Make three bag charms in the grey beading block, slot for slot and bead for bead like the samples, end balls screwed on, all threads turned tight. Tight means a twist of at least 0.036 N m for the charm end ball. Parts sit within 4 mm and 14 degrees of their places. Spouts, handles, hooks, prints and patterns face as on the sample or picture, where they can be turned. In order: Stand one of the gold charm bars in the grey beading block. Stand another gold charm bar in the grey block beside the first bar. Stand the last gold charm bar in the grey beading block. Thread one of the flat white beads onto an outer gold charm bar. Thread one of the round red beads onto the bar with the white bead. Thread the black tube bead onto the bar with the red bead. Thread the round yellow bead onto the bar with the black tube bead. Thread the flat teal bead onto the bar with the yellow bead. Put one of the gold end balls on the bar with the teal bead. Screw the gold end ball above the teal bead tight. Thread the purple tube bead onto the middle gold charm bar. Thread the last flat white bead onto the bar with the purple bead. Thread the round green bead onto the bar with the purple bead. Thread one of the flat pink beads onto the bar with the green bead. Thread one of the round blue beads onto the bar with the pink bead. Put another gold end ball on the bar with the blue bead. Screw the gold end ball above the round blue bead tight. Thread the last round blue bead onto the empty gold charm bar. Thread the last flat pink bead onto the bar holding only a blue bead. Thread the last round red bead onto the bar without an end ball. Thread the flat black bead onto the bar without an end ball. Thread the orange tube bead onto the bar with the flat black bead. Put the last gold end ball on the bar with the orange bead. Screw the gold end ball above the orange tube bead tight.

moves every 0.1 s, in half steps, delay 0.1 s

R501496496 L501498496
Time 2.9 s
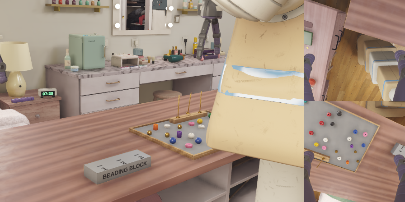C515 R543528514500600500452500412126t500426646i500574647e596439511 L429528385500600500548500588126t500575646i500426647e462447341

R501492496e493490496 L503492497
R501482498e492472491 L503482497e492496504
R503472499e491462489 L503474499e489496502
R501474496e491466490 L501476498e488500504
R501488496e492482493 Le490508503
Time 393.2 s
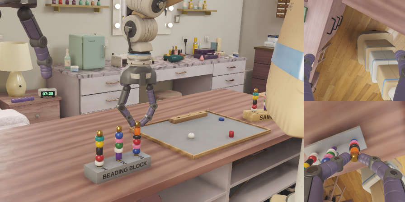C515 R494570474500600500597500522010t500486646i500513646e537476497 L453524376500600500535500594126t500575646i500426647e490447337

R504498501500608500500e499512497
R504498499500606500500e498500495
R504496499500606500500
R503498499500606500500e497502497
R504498501500604500500e498496495
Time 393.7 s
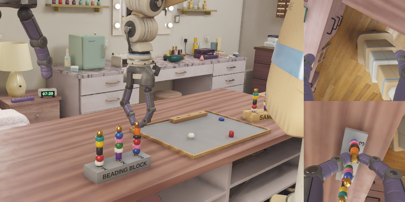C515 R494570474500600500573500432010t500486646i500513646e537479499 L453524376500600500535500594126t500575646i500426647e490447337

R504496501500606500500e498498493
R502496501500608500500e497502497
R503498499500604500500e497504497
R504500499500606500500e498502495
R504496501500604500500
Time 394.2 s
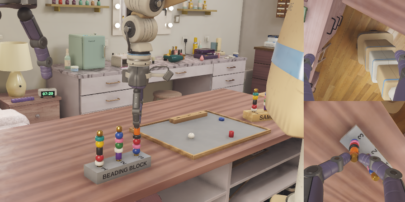C515 R494570474500600500476500403010t500486646i500513646e537478498 L453524376500600500535500594126t500575646i500426647e490447337

R504498499500606500500e498504495
R504498499500606500500e499500491
R504496501500604500500e497498497
R504498501500606500500e498500495
R504498501500606500500
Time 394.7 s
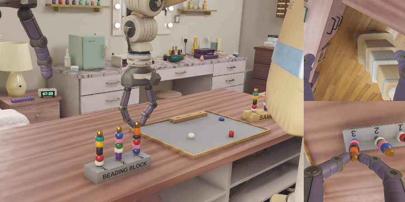C515 R494570474500600500410500456010t500486646i500513646e537478498 L453524376500600500535500594126t500575646i500426647e490446337

R504496499500596500500
R504498501500580500500e499510497
R504498501500550500500e496492494
R504496499500522500500
hold
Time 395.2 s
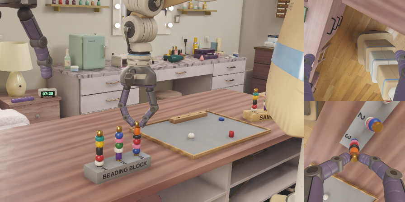C515 R494570474500600500405500532010t500486646i500513646e537479498 L453524376500600500535500594126t500575646i500426647e490446337

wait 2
Rt500502499i500496499
Rt500501500i500499500
Rt500498500i500502500
Rt500496500i500504500
Rt500496500i500504500
Ri500504500
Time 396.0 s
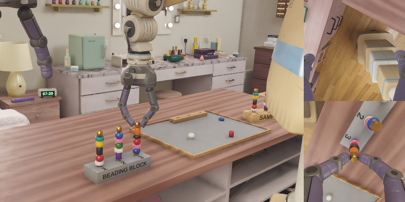C515 R494570474500600500405500532014t500484646i500515647e537479498 L453524376500600500535500594126t500575646i500426647e490446337

Rt500498500
Ri500502500
R504498499500488500500t500499500
R504498499500466500500
R503498499500436500500
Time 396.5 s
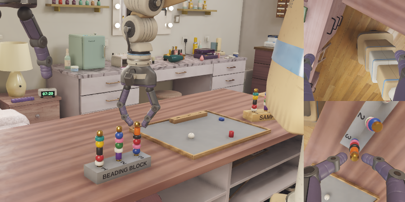C515 R494570474500600500402500522022t500480646i500519647e537478498 L453524376500600500535500594126t500575646i500426647e490446337

R502498501500412500500
R502496501499398502500
R504496499499394502500
R504496499500392500500e496476482
R504498499500394500500
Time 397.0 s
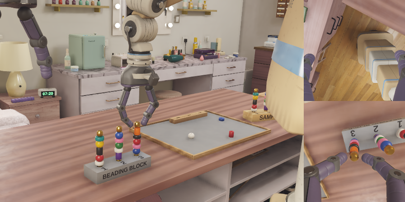C515 R494570474500600500423500437022t500480646i500519647e537473496 L453524376500600500535500594126t500575646i500426647e490446337

R504498501500394500500
R503496499500394500500e497494490
R503498499500392500500e496504492
R504498501500392500500e497510497
R504498501500394500500
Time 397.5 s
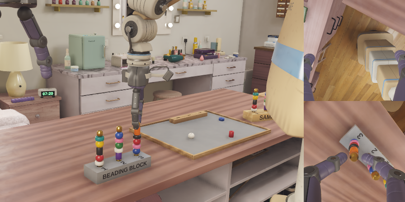C515 R494570474500600500510500401022t500480646i500519647e536471495 L453524376500600500535500594126t500575646i500426647e490447337

R504498501500394500500e498502495
R504498499500392500500e498504495
R504498499500392500500
R502496501500394500500e498502495
R502496501500392500500e498508499
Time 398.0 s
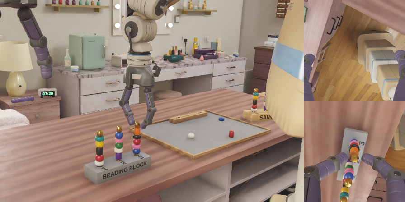C515 R494570474500600500584500445022t500480646i500519647e536470494 L453524376500600500535500594126t500575646i500426647e490447337

R504498501500392500500e498508499
R504498499500392500500
R504498499500394500500e499502497
R504496499500394500500e499510502
R504498501500392500500
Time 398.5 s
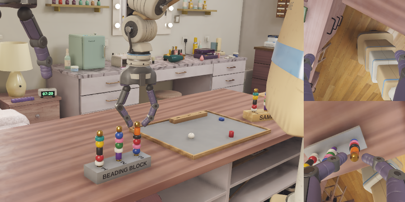C515 R494570474500600500592500540022t500480646i500519647e536470494 L453524376500600500535500594126t500575646i500426647e490447337

R502498501500394500500e499502497
R502496501500404500500
R504498501500422500500e498508499
R504498499500450500500
R504498501500476500500
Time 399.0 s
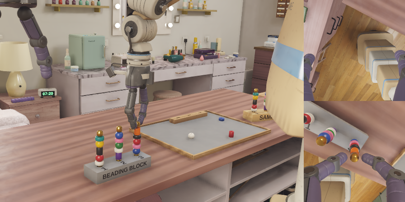C515 R494570474500600500529500596022t500480646i500519647e536471495 L453524376500600500535500594126t500575646i500426647e490447337

hold
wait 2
Rt500505500i500495500
R504498499
Ri500495500
Rt500501500i500498499
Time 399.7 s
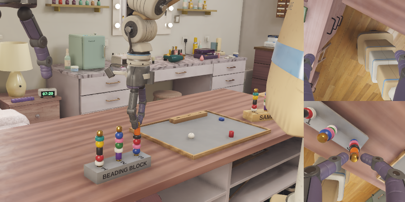C515 R494570474500600501527499596014t500485646i500516647e536471495 L453524376500600500535500594126t500575646i500426647e490447337

Rt500504498i500493497
Rt500506498i500491497
R504496499500514500500
R504496499500536500500i500493498
R504498501499564502500
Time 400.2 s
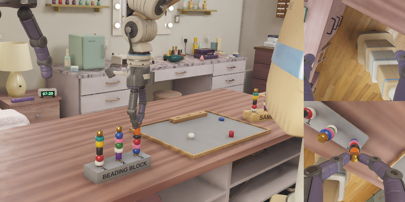C515 R494570474500600501530499595010t500486645i500513646e536471495 L453524376500600500535500594126t500575646i500426647e490447337

R504498501499588502500
R504498499500602500500
R503496499500606500500
R502498501500608500500
R504498501500608500500
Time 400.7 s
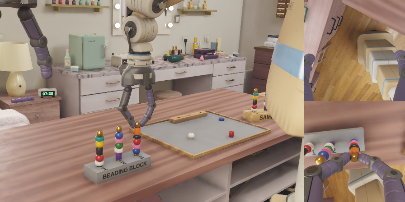C515 R494570474500600500589500546010t500486646i500513646e537476497 L453524376500600500535500594126t500575646i500426647e490447337

R504498499500610500500e498512499
R504498499500610500500e497504497
R504496499500608500500e498500495
R504496499500608500500e497498497
R504498499500608500500
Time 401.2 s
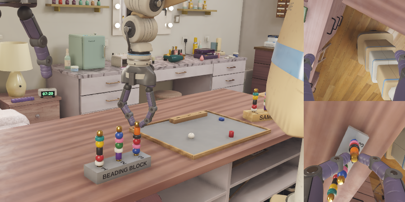C515 R494570474500600500581500442010t500486646i500513646e537478498 L453524376500600500535500594126t500575646i500426647e490447337

R502498501500608500500e497502497
R504498501500608500500e498500493
R504496499500608500500e498498495
R504496499500610500500e498500495
R504498501500608500500e498500495
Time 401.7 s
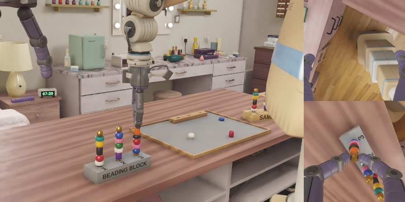C515 R494570474500600500496500400010t500486646i500513646e537478498 L453524376500600500535500594126t500575646i500426647e490447337

R502498501500608500500e497502497
R504498501500606500500e498500493
R504496499500606500500
R504496499500610500500e496502499
R504498501500608500500e498500495
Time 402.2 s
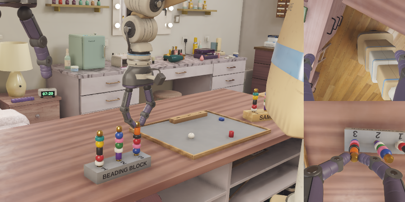C515 R494570474500600500420500441010t500486646i500513646e537479498 L453524376500600500535500594126t500575646i500426647e490447337

R502498501502606501500e496504494
R504498499500596500500
R504496499500578500500
R504496501499552502500
hold
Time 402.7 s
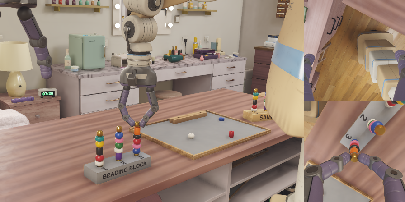C515 R494570474500600500405500531010t500486646i500513646e537481499 L453524376500600500535500594126t500575646i500426647e490447337

R504498499500504500500
hold
R503498499500500500500
hold
R504496501t500502499i500496499
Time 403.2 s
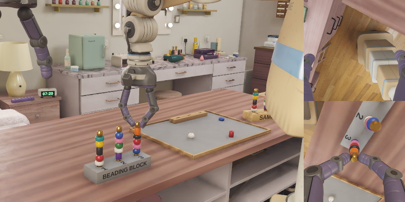C515 R494570474500600500407500536010t500486646i500513646e537481499 L453524376500600500535500594126t500575646i500426647e490447337

Rt500499500i500499500
Rt500498500i500502500
Rt500496500i500504500
Ri500504500
Rt500497500i500504500
